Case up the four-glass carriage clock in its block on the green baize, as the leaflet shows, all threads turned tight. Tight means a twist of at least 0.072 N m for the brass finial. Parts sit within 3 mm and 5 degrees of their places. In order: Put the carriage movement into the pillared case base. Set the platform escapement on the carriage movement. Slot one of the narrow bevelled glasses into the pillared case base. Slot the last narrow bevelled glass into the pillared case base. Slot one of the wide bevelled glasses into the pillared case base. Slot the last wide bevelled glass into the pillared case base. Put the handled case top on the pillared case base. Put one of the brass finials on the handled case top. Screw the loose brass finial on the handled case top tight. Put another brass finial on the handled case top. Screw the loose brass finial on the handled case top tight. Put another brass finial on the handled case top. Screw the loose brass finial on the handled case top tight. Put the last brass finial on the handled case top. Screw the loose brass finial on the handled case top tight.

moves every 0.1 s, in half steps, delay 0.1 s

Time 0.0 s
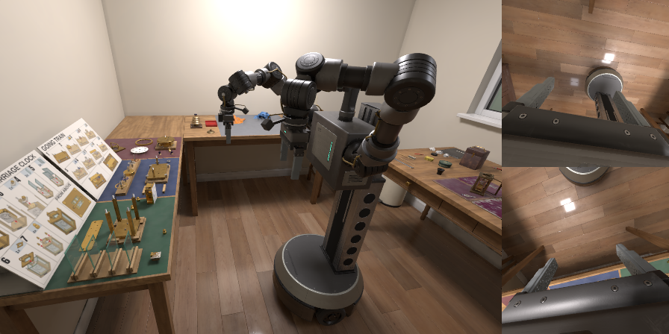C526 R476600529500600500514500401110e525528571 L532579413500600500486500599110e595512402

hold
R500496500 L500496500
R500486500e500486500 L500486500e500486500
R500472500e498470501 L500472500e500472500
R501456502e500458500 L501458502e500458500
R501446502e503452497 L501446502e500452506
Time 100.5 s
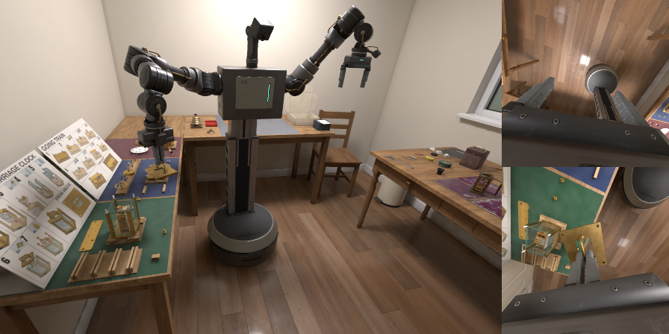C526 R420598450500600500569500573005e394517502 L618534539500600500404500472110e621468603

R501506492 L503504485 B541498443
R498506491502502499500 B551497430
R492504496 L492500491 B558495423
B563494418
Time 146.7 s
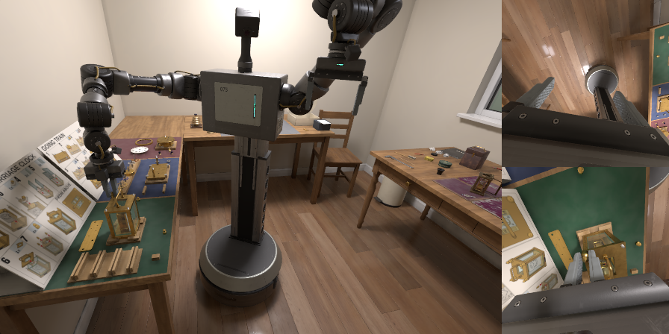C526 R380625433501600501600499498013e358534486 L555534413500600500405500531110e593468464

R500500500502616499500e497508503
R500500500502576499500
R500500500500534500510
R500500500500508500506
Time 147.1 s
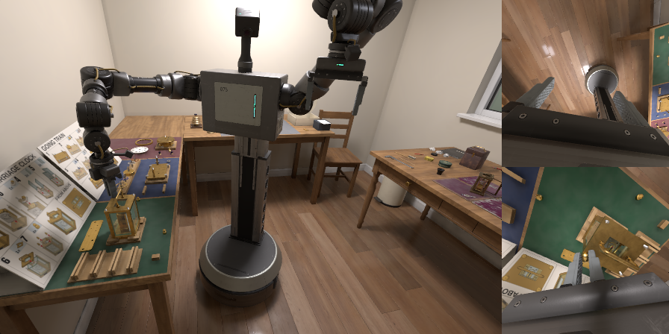C526 R380625433502600501580499440013e358535486 L555534413500600500405500531110e593468464

R500500500500500500500
hold
hold
hold
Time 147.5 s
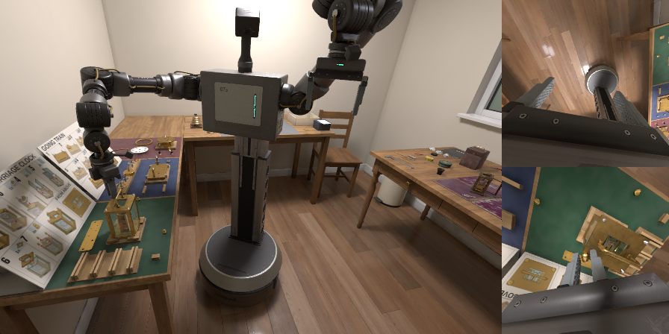C526 R380625433502600501578499437019e358535486 L555534413500600500405500531110e593468464

R500476500
R500450500e502456506
R501426502e505436509
R504420502500496500511e508434509
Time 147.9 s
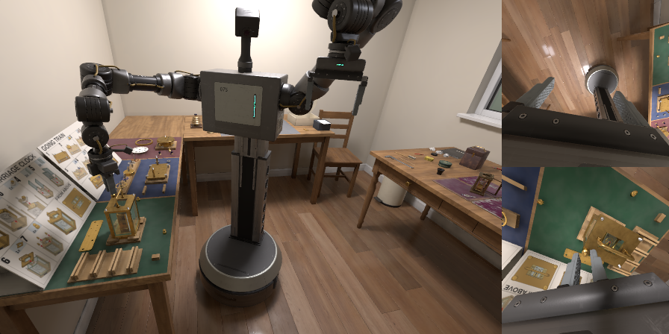C526 R380617433502600501578499437019e358528487 L555534413500600500405500531110e593468464

R510436499500482500500e514444501
R520462496500462500500e519454494
R532484494500436500500e522468486
R542494491498416501500e526478481
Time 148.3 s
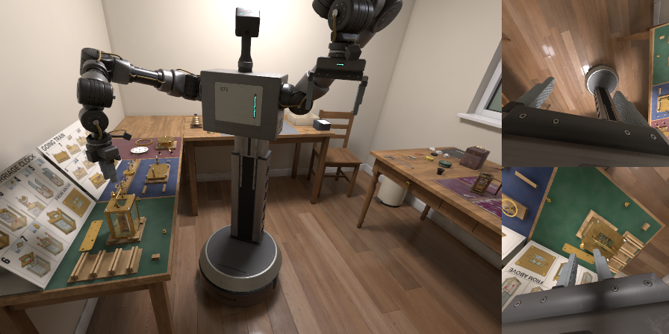C526 R384608433502600501591499458030e361519486 L555534413500600500405500531110e593468464

R546498490497404500500e527484477
R548500491497402500500
R549500493498400501500
R549500493498402501500
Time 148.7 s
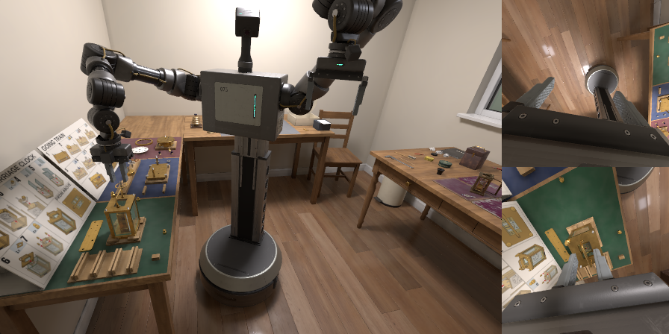C526 R393608431501600500597499523030e367516482 L555534413500600500405500531110e593468464

R550500491500400500500
R549502490500400500500
R549510490499400498500
R550520491497402500500
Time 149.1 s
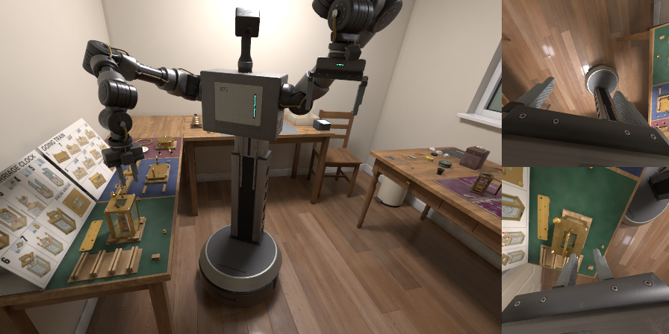C526 R402608429501600501567499574030e371514478 L555534413500600500405500531110e593468464

R549536493498400501500e537504469
R549550493498400501500e541510465
R548560491500402500500e540524464
R548568491500402500500e537536463
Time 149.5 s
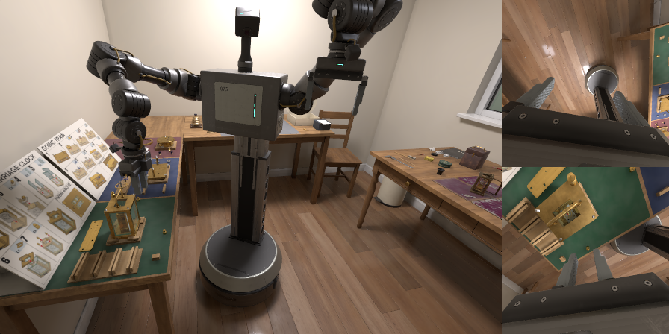C526 R411616427500600500505500600030e379515472 L555534413500600500405500531110e593467464

R549570490499402498500e533552464
R548574491497402500500e531560466
R545576494497410500500e540552466
R537574495498422501500e538550471
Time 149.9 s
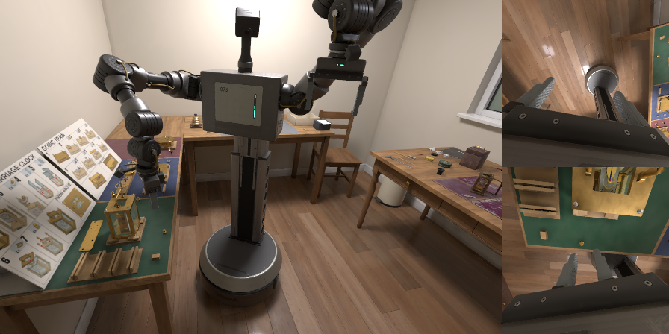C526 R421630425500600500442500581030e386524465 L555534413500600500405500531110e593468464

R527568495498446501500e520560480
R516562497500470500500
R504552499500486500500
R500546500
